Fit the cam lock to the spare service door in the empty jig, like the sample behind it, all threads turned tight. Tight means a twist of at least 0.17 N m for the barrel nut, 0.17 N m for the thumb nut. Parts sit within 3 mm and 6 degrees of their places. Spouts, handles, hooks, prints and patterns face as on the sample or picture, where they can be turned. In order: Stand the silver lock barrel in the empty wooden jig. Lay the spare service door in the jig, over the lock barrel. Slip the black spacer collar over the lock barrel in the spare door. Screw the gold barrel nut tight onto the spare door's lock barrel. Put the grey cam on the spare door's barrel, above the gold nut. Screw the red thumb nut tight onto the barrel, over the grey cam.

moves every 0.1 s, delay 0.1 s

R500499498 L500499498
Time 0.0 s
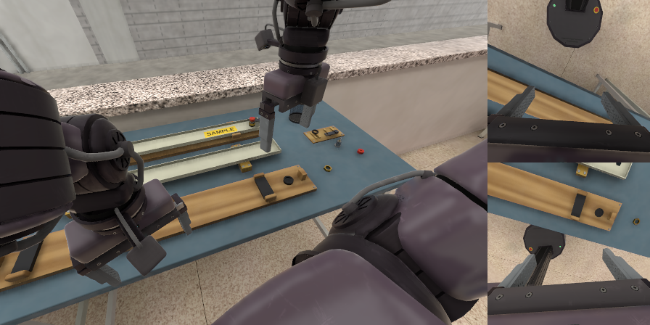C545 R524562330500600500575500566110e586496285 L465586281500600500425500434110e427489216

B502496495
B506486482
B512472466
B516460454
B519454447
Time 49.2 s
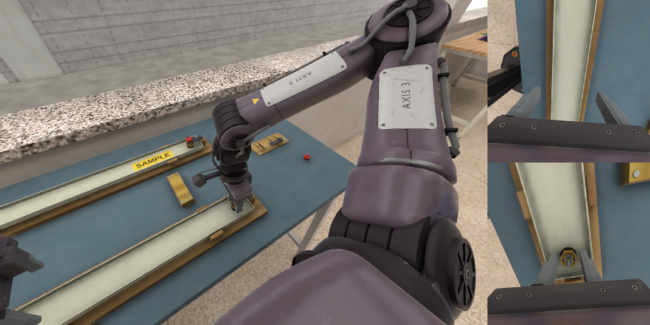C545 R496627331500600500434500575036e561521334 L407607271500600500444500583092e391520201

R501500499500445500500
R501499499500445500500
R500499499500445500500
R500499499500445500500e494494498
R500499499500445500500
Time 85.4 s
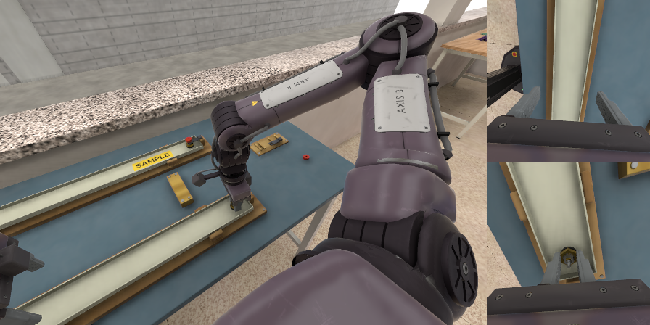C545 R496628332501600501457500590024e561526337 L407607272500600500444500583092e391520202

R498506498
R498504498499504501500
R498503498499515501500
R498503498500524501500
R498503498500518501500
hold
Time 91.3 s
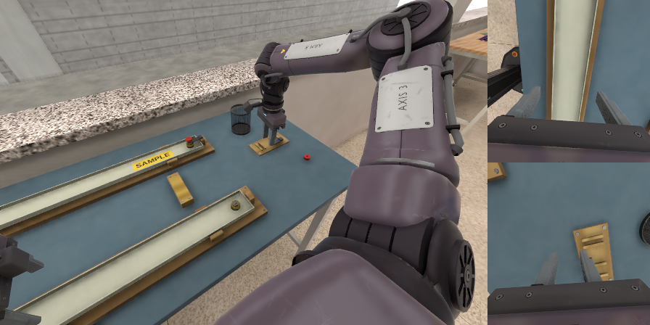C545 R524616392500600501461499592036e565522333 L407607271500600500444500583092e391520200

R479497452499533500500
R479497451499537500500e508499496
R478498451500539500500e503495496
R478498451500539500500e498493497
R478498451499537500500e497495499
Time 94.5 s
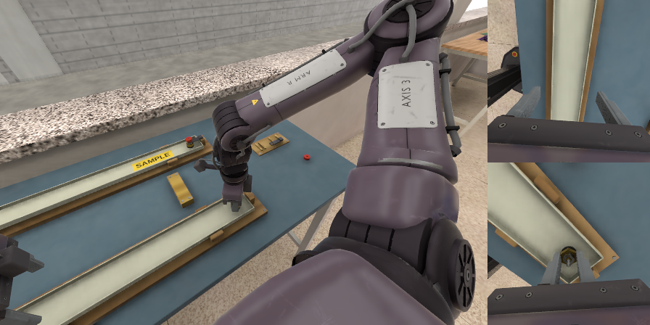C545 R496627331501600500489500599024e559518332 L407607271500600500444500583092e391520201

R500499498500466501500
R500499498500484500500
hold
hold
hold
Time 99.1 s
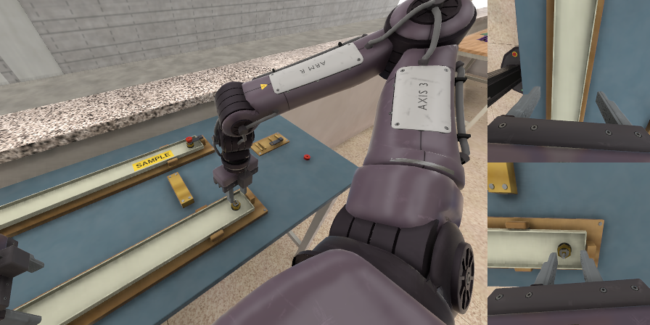C545 R499617337500600500573500569037e569520331 L407607271500600500444500583092e391520201

R520496543500480500500
R522498546501477500500
R523498547501473500500
R523497548501471499500
R522497548501470499500
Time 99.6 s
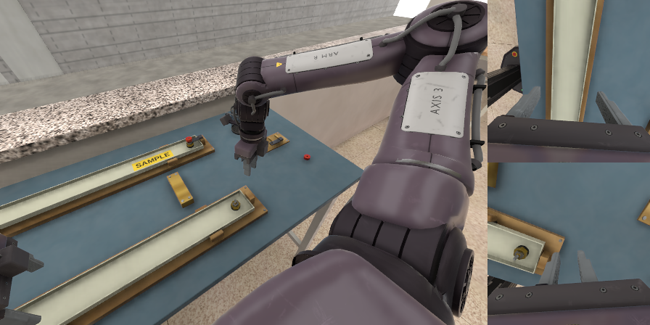C545 R510615361499600499538501593028e573521329 L407607271500600500444500583092e391519200

R522498548501469500500
R522498547501469500500
R523498547501470500500
R522498547501472500500
R521500546501475500500
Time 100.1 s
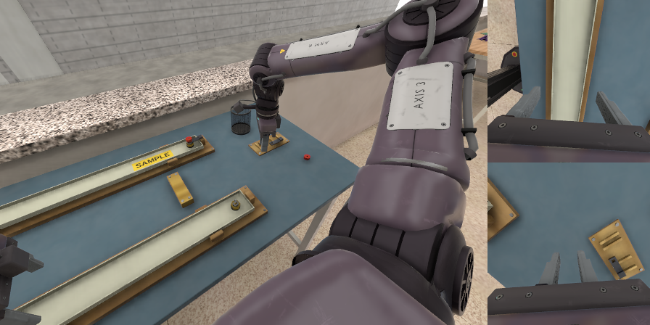C545 R521614385500600499487501599028e567519330 L407607271500600500444500583092e391519200

R518502540501479500500
R516506533501482500500
R512514525501485500500
R509521518501489500500
R506522511501493500500
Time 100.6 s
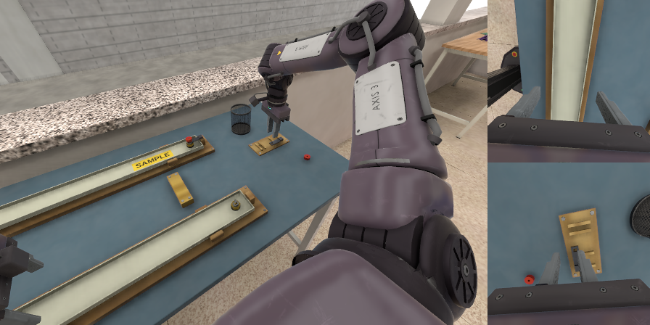C545 R531619407500600499449500586028e553524337 L407607271500600500444500583092e391519200

R504518505501496500500
R502509501501498500500
R500502498
hold
hold
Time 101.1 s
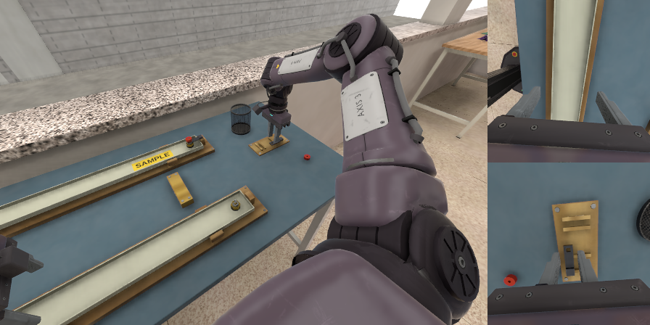C545 R532626410500600500444500583028e552527338 L407607271500600500444500583092e391519200

hold
hold
hold
R500498498
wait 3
R500503498
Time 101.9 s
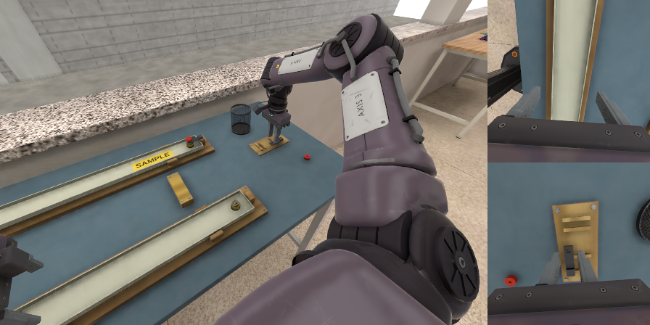C545 R532626410500600500444500583028e552527338 L407607271500600500444500583092e391519200

R499508497
R499511497
R499510497
R499508498
R500507498500500500472
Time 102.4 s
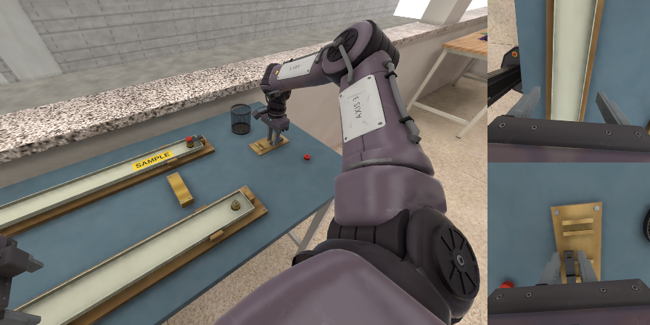C545 R531631410500600500444500583028e552530339 L407607271500600500444500583092e391519200

hold
R501500499
hold
hold
R500499498
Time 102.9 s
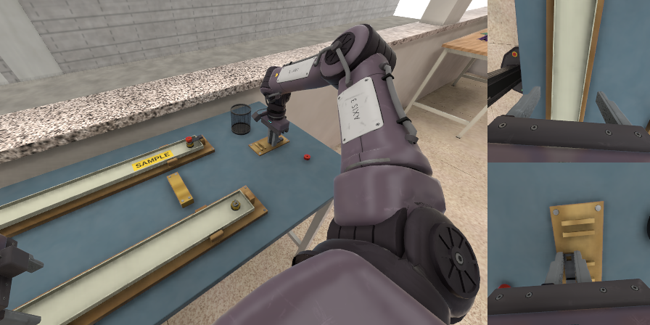C545 R532632410500600500444500583017e551530340 L407607271500600500444500583092e391519200

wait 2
R500489498
R500479498
R499468497
R498463493
R493468483
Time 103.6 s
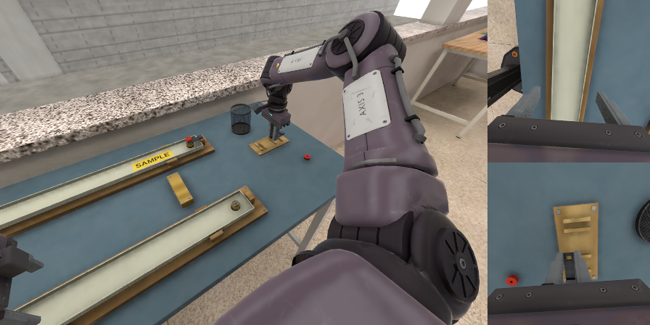C545 R531623409500600500444500583017e552526338 L407607271500600500444500583092e391519200

R488480472
R485490463
R482495457
R480496453
R479497451
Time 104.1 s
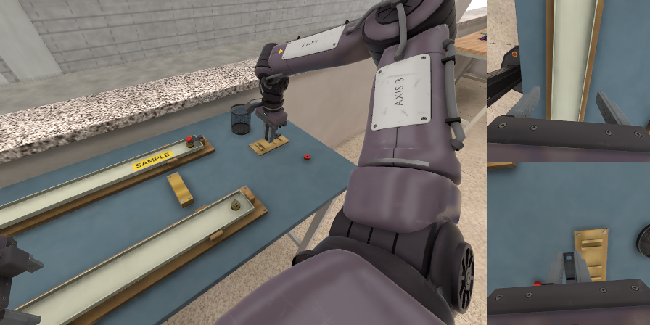C545 R522615389500600500444500583017e563516330 L407607271500600500444500583092e391519200

R478497451499499500500
R478497451
R478497451500499500500
R479498451
R479499451
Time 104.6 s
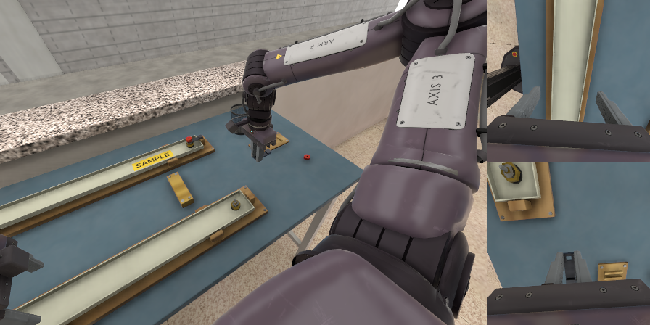C545 R511614363500600501443500582017e570514326 L407607271500600500444500583092e391519201

R479499452499499500500
R479499452
R480499454
R482501460
R485503467
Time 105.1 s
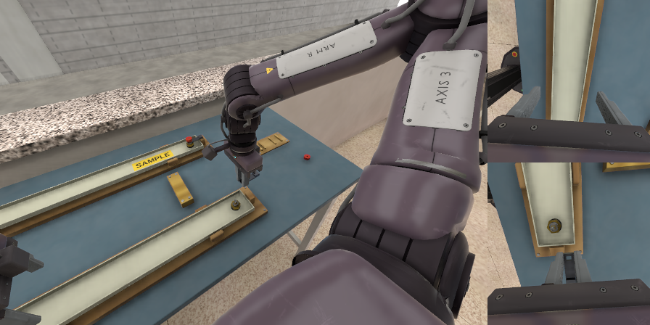C545 R500614339501600500443500582017e566511326 L407607271500600500444500583092e391519201

R489505475
R493506482
R497504490
hold
hold
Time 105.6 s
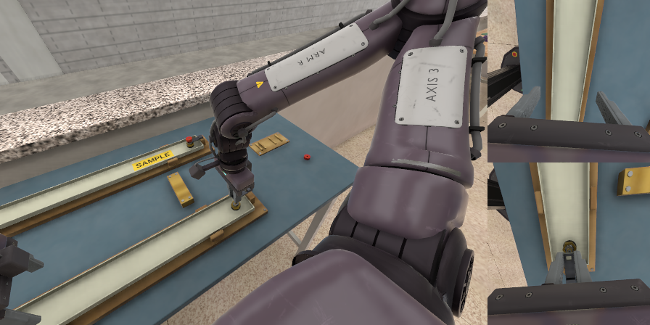C545 R496617331500600500442500582017e562511327 L407607271500600500444500583092e392519201

hold
hold
hold
R500500500
hold
R501499500
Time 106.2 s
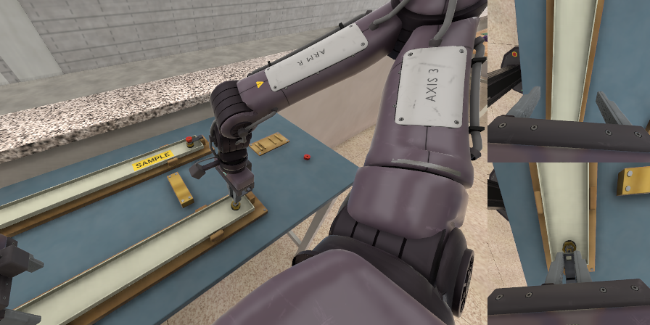C545 R496617331500600500442500582017e562511327 L407607271500600500444500583092e391519201

hold
hold
R501505498
R501510498
R500510499
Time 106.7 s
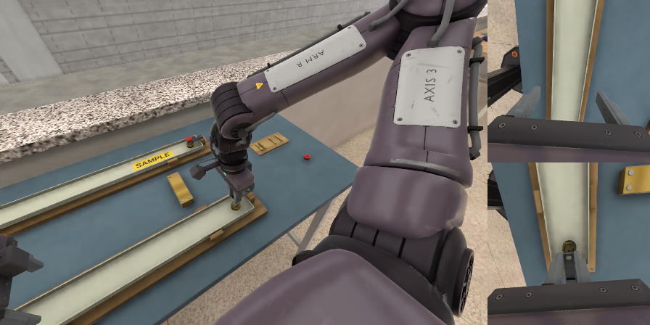C545 R496618331500600500442500582017e562511327 L407607271500600500444500583092e391519201

R500508500
R501507499
R501507498
R500508499
R500507499
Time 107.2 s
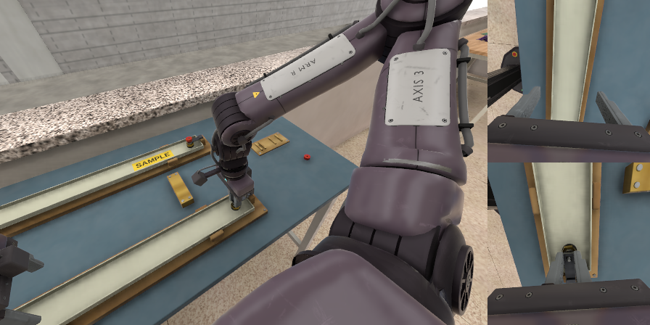C545 R496624331500600500442500582017e559513330 L407607271500600500444500583092e391519201

R501504499
hold
hold
R501500499500500500512
hold
R501499499
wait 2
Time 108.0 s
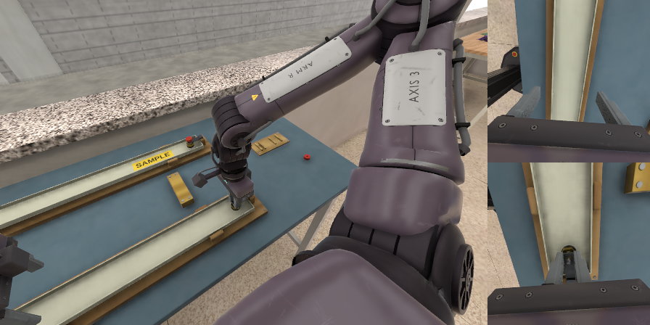C545 R496624331500600500442500582019e559513330 L407607271500600500444500583092e391519201

hold
hold
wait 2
R501489500
R504480502500499500508
R513479509500496500500
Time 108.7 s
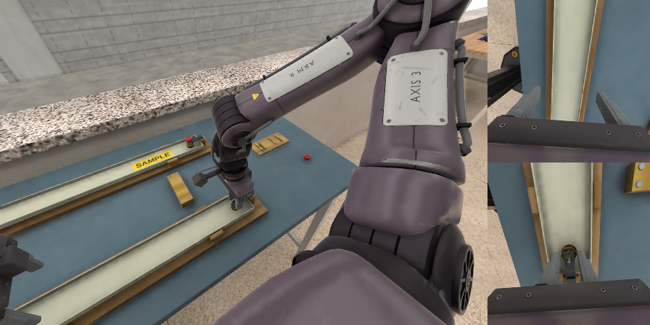C545 R496621331500600500442500582029e562512328 L407607271500600500444500583092e392519200

R524483518500493500500e527504493
R532489527500488500500
R537496531500483500500
R540498534501478500500
R542497535501472500500
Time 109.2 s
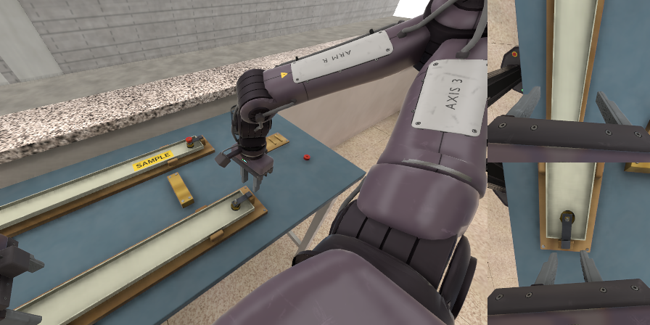C545 R511616345499600499426500567037e579517323 L407608271500600500444500583092e391520201

R542497535501466499500
R542497535501461499500
R542498536501458500500
R542498536501456500500e496487493
R543498535501455499500
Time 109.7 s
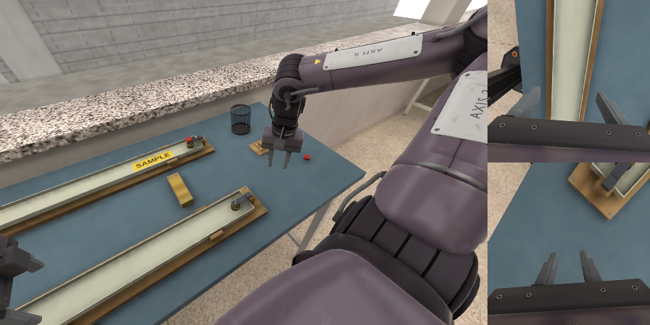C545 R534615365499600499400499504037e585515317 L407608271500600500444500583092e391520201

R542498535501455499500
R541499534500457500500
R540500533500460500500
R534504528501466500500
R526510521501471500500
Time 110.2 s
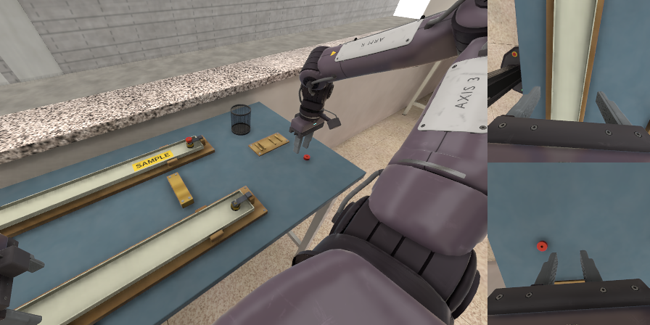C545 R556615384500600499427499431037e578511319 L407608271500600500444500583092e391520201

R519518515501477500500
R513524510501482500500
R508524506501488500500
R505520502501493500500
R502511500
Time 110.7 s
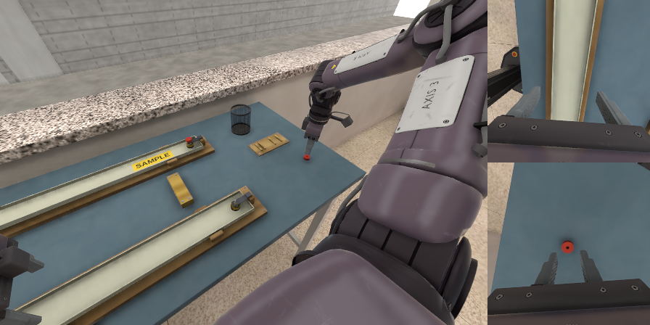C545 R564625391500600500454499411037e575516324 L407608271500600500444500583092e391520200

hold
hold
hold
hold
hold
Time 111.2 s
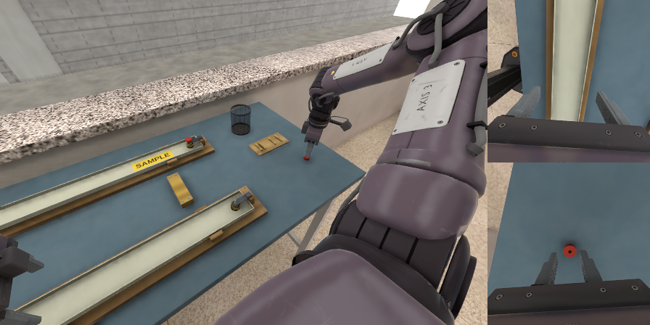C545 R565628392500600500457500410037e575517325 L407608271500600500444500583092e391520200

R500499498
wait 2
R499503497
R499508497
R499511497
R500511497
R501509497
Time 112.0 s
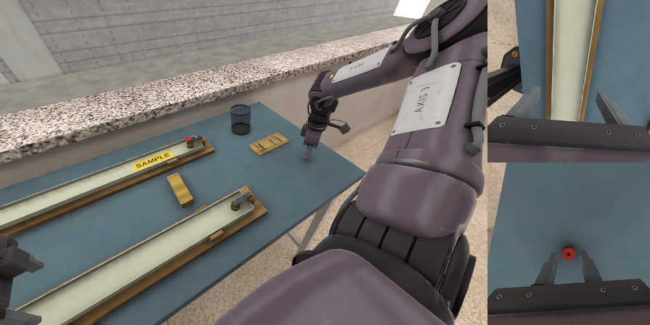C545 R564632391500600500457500410037e576520326 L407608271500600500444500583092e391520200

R500507498500500500464
R499503499
R499501499
hold
hold
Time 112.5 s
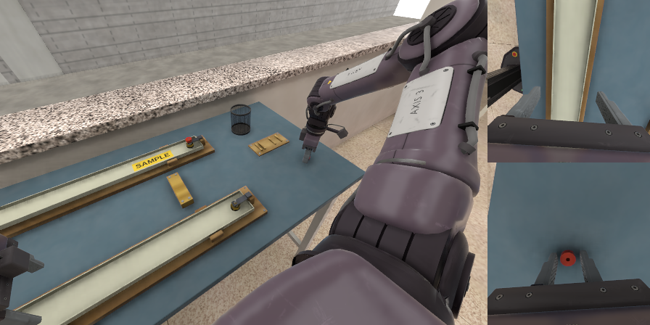C545 R564636391500600500457500410034e576521327 L407608271500600500444500583092e391520200

hold
hold
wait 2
R500488498
R500476498
R499464498500498500500
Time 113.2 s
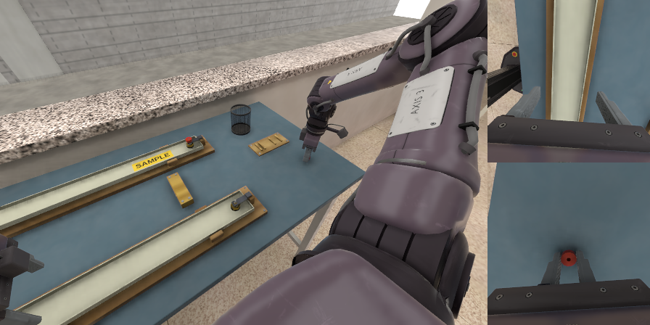C545 R564632391500600500456500410024e576518325 L407608271500600500444500583092e391520200

R498459495500496500500
R489465488500492500500
R480476480499488500500
R471487473499481499500
R464494468500475500500e498489489
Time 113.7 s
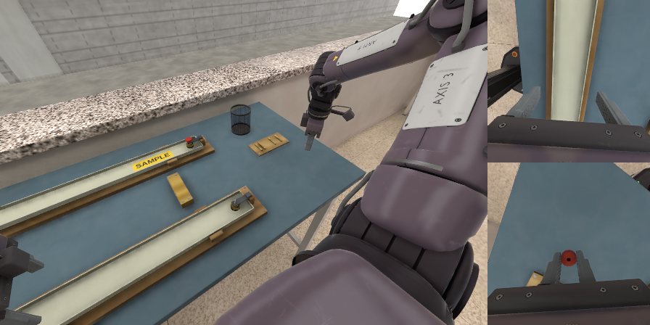C545 R558616385500600500471500404024e573507318 L407608271500600500444500583092e391520201

R461496465500469500500e509498491
R460496463500464500500e508500494
R459497462500459500500e504500497
R459497462499456500500e503503501
R458497463499454501500e496499503
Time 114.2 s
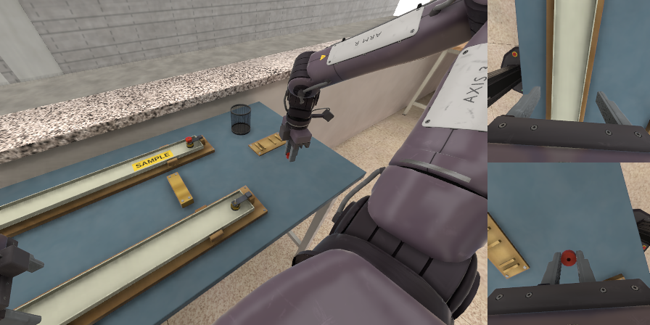C545 R536614366501600500537500407024e577506314 L407607271500600500444500583092e391519201

R458498463500454501500e488494503
R458499462500456500500e487498508
R458499462500459500500e485500510
R460499462499464500500e483502513
R461499464499469500500e479501513
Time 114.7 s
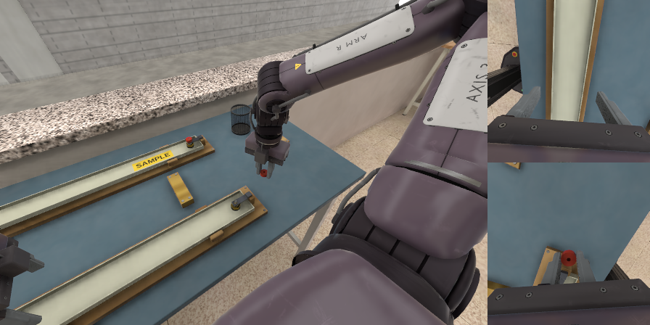C545 R513614346501600501594500465024e571504317 L407607271500600500444500583092e391520201

R465500468500475501500e479503514
R471501473500481501500e480504513
R478504480499488501500e483506513
R485505486499493500500e486508513
R492503492500497500500e492506509
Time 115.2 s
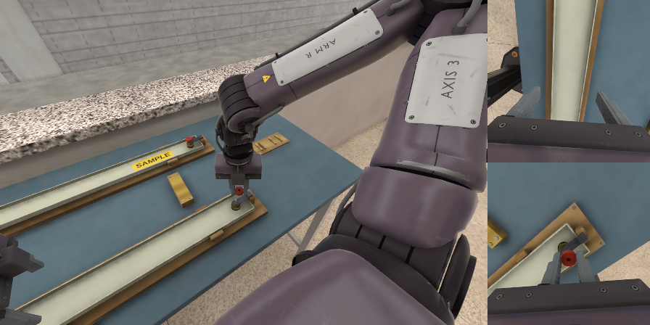C545 R497615332500600500600500502024e562507324 L407607271500600500444500583092e392519201

hold
hold
hold
hold
hold
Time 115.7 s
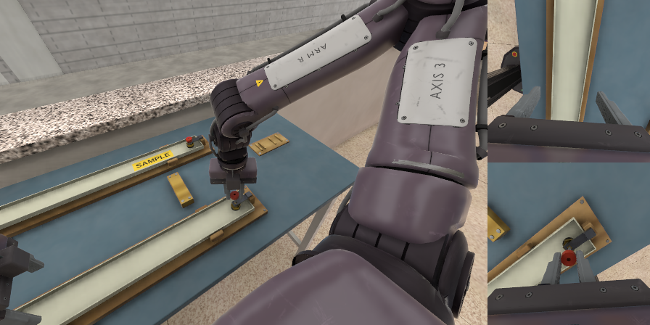C545 R496616331500600500600500504024e561507325 L407607271500600500444500583092e391520201

R501500500
hold
hold
hold
R501504499500495500500
R502509500500490500500
